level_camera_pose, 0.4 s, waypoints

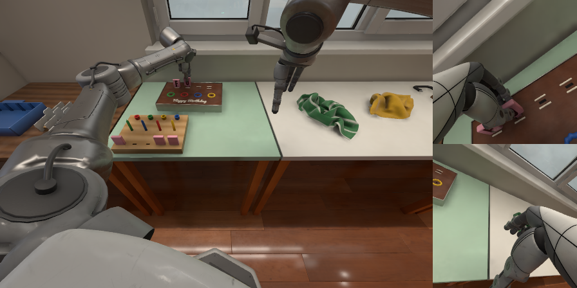R 172 240 397, 0 100 0, 43 0 90, 104, tips 9 -10 133, 25 112 135, 7 113 135, -11 113 131. L -160 397 842, 0 100 0, -3 0 -100, 7, tips 17 -39 134, 26 -62 135, 7 -62 135, -11 -47 60. Base. Camera 487, 0 74 67, 100 0 0
R543560349500600500543500590104t500500500i500500500m500500500r500500500 L460599461500600500497500400007t500500500i500500500m500500500r500500500 B500500500

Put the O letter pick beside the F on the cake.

L460602461500600500497500400000t498485494i498507497m499508496
